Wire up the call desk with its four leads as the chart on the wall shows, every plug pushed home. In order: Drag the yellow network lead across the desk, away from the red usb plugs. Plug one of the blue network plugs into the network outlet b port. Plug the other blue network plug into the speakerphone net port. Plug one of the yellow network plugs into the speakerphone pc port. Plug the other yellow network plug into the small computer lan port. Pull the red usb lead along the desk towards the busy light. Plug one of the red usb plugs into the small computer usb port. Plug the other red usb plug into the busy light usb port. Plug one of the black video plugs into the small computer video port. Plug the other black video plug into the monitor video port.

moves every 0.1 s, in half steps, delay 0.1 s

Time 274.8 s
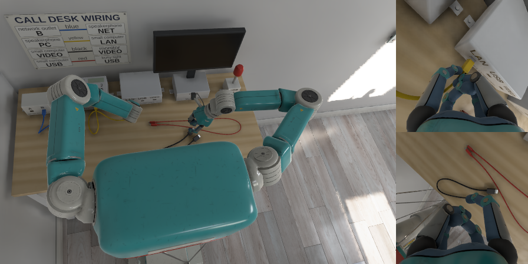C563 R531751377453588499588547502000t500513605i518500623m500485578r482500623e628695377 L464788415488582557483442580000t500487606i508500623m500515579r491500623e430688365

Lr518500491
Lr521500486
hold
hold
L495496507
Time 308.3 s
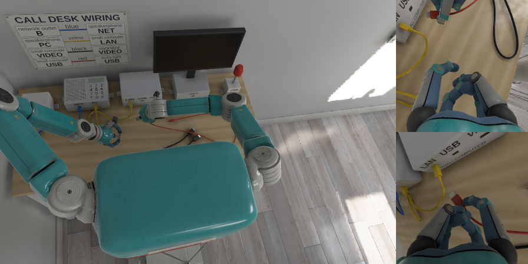C563 R480782401469589534546545423000t500513605i511500622m500485578r488500623e569722385 L455777372553580527584454472000t500487605i517500623m500515578r483500623e389674342

R475516516509538497500 L464496496463504504500t500497497
R477520516509536497500 L466496496465504504500
R480524513507532497500 L468498497467504505500
R486520510507524497500 L472498497471504503500
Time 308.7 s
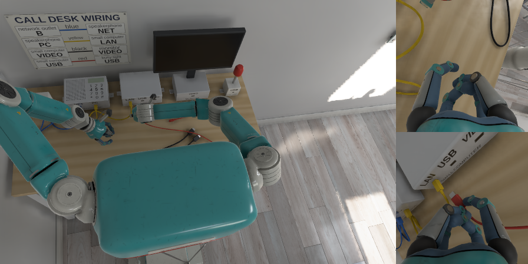C563 R475786406482587546525549416000t500513605i511500622m500485578r488500623e557725381 L447776371551586503585451483000t500487605i517500623m500515578r483500623e393668343

R493512505504514499500 L484496497481502503500
R498502500
Lt500497498
hold
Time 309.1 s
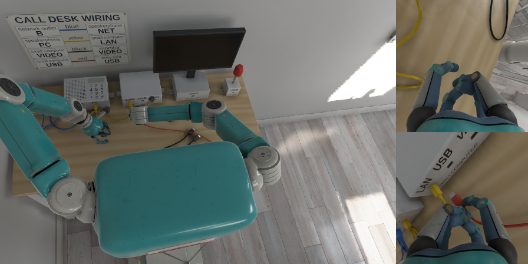C563 R474789407487586549517551416000t500513605i511500622m500485578r488500623e551726378 L444776371549587493586450487000t500487605i517500623m500515578r483500623e395667345

R502496502
R511496516500502500500 L500498498
R523496530 L500498498
R528498537500504500500
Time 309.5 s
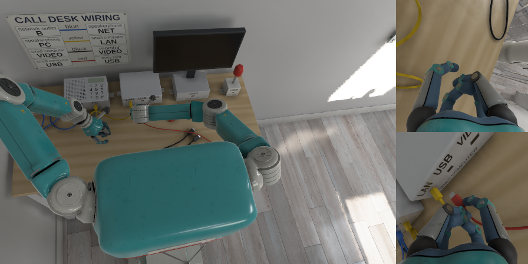C563 R475789409488586549517551415000t500513605i511500622m500485578r488500623e552726378 L444776371549587493586450487000t500487606i517500623m500515578r483500623e395667345

R527498535
R515496519500502500500 Lt500497496
R505496505
hold
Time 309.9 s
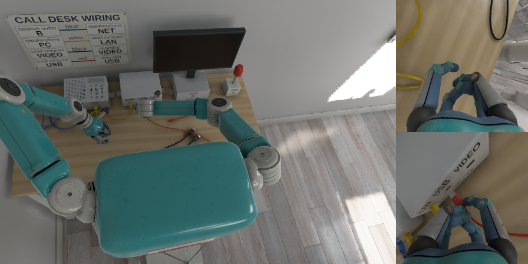C563 R480789415489586549515551415000t500513605i511500622m500485578r488500623e556725380 L444777371549587493586450487000t500487605i517500623m500515578r483500623e395668345

Lt500497497
hold
Lt500497498
R500498502
R498500510
R498500514
R498498510
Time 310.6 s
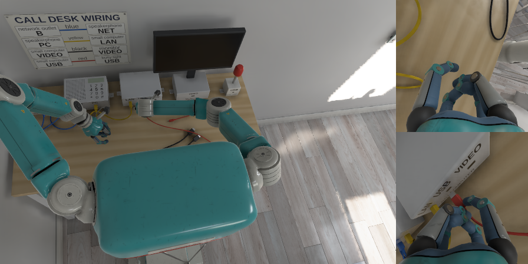C563 R480789416489586549515551415000t500513605i511500622m500485578r488500623e555725380 L444777371549587493586450487000t500487605i517500623m500515578r483500623e395668345

R499496506
R499496504 Lt500497497
R500496502
R499496504
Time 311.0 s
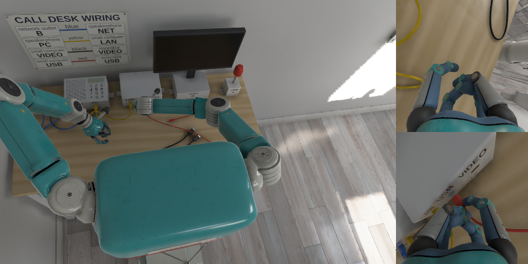C563 R479789418489586549515550415000t500513605i511500622m500485578r488500623e554725380 L444777371549587493586450487000t500487605i517500623m500515578r483500623e395668345

hold
hold
hold
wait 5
R504496503500502512500
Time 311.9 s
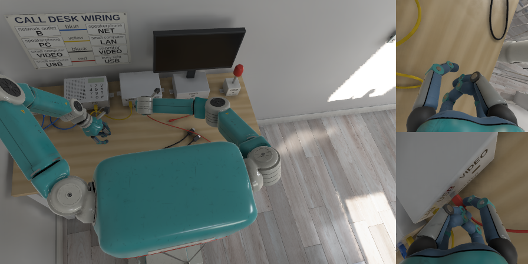C563 R479789419489586549515550415000t500513605i511500622m500485578r488500623e554725380 L444776371549587493586450487000t500487605i517500623m500515578r483500623e395668345

R503496505497502520500
R503498505499500508500
R499498504504500490500
R495496503506500477500
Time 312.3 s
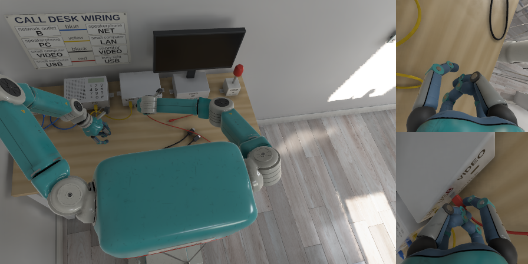C563 R479789419483586548511550414000t500513605i511500622m500485578r488500623e558726381 L444776371549587493586451487000t500487605i517500623m500515578r483500623e395668345

R497496504507500473500 Lt500497496
R499496504504500489500
R501496504499500508500 Lt500497497
R503496505496500522500
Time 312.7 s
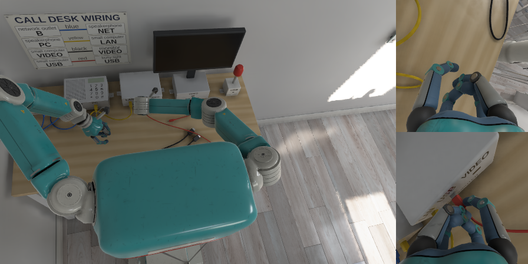C563 R479789419494586551518551416000t500513605i511500622m500485578r488500623e551724379 L444776370549587493586450487000t500487604i517500623m500515578r483500623e395668345

R503496507496500526500
R501496506499500504500 Lt500497498
R499496504505500485500
hold
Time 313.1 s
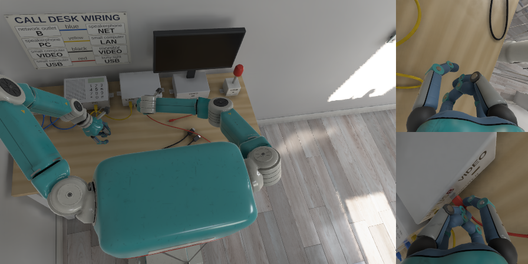C563 R479789419485586548513550414000t500513605i511500622m500485578r488500623e556725381 L444776371549587493586451487000t500487605i517500623m500515578r483500623e395668345

R501496504502500498500
hold
hold
hold
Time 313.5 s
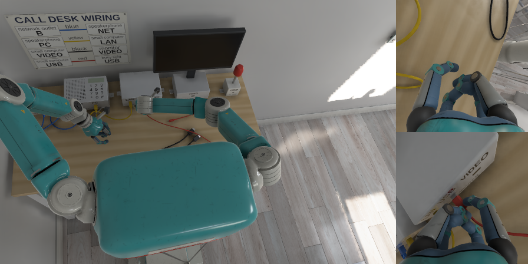C563 R479789419489586550515551415000t500513605i511500622m500485578r488500623e554725380 L444776371549587493586450487000t500487606i517500623m500515578r483500623e395668345

hold
R503496505498500512500 Lt500497496
R503496505496500522500
R503496507497502516500 Lt500497497
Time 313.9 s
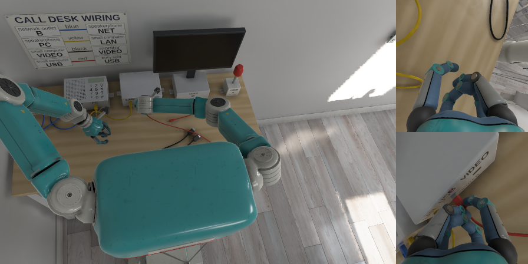C563 R479789419486586549514551415000t500513605i511500622m500485578r488500623e555725381 L444776370549587493586450487000t500487605i517500623m500515578r483500623e395668345

R501498506500502502500
R499498506505500485500
R499496506507500473500 Lt500497498
R499494506507500471500
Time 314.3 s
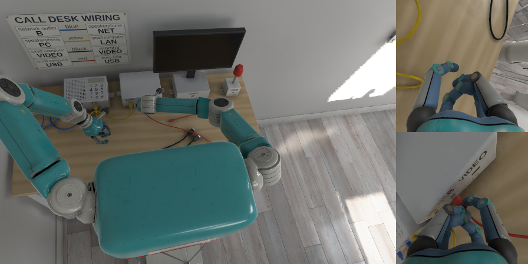C563 R479789419485586548513550414000t500513605i511500622m500485578r488500623e556725381 L444776370549587493586450487000t500487605i517500623m500515578r483500623e395668345

R499496506506500477500
R501496508502500500500
R505496509498502522500
R507496509495502530500
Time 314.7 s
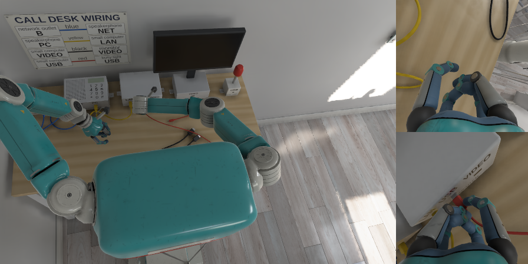C563 R479789420496586551519550416000t500513605i512500622m500485578r488500622e550723379 L444776370549587493586450487000t500487606i517500623m500515578r483500623e395668345

R505496509496500526500
R501498508502500502500
R499496508505500481500 Lt500497496
hold
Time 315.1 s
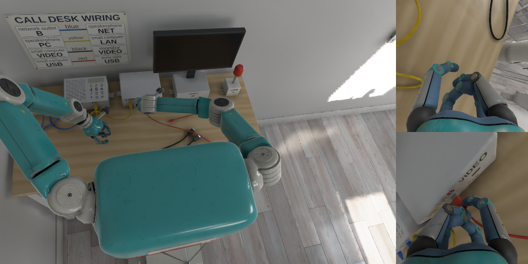C563 R479789420484586548512550414000t500513605i511500622m500485578r488500623e556725381 L444776370549587493586451487000t500487605i517500623m500515578r483500623e395668345

R501496508502502498500
hold
Lt500497498
hold
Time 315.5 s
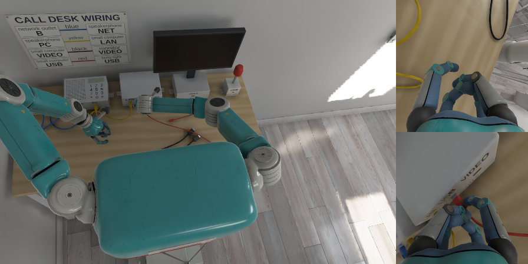C563 R479789420489586549515550415000t500513605i512500622m500485578r488500622e553724380 L444776370549587493586451487000t500487604i517500623m500515578r483500623e395668345

hold
R505496509500500512500 Lt500497498
R505496509496500522500
R504496511497500516500
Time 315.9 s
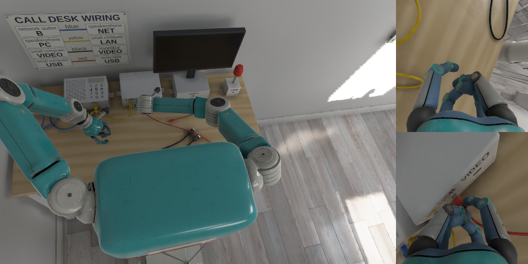C563 R479789420486586549513550415000t500513605i512500622m500485578r488500622e555725381 L444776370549587493586450487000t500487605i517500623m500515578r483500623e395668345

R502496511502500502500
R500498510505500485500
R498496510509502471500t500503496
R498494510509502469500t500506489 Lt500497496
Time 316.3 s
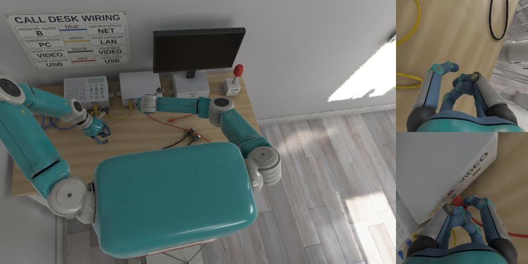C563 R479789420484586548513550414000t500513605i511500622m500485578r488500622e556725381 L444776370549587493586450487000t500487606i517500623m500515578r483500623e395668345

R498496510506500477500t500506488
R502496511502500498500t500506488
R506498511499502520500t500504496
R506498513495502532500t500503499 Lt500497498
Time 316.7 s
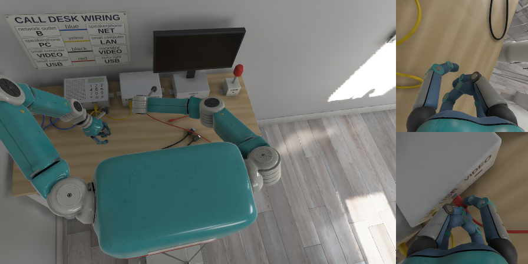C563 R479789420496586551520550416000t500514600i512500622m500485578r488500622e549723379 L444776370549587493586450487000t500487604i517500623m500515578r483500623e395668345

R506498511495500528500
R502496511501500504500
R500496510505502481500
hold
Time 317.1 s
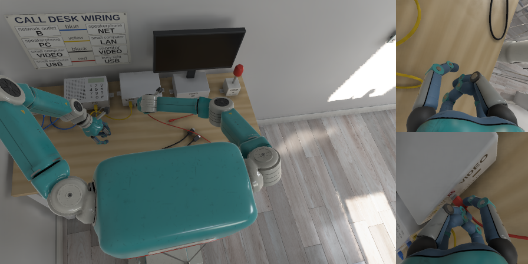C563 R479789420484586548512550414000t500514602i512500622m500485578r488500622e557725381 L444776370549587493586451487000t500487605i517500623m500515578r483500623e395668345

R502496511503500496500
R504498511502500502500
R502498511 Lt500497497
hold
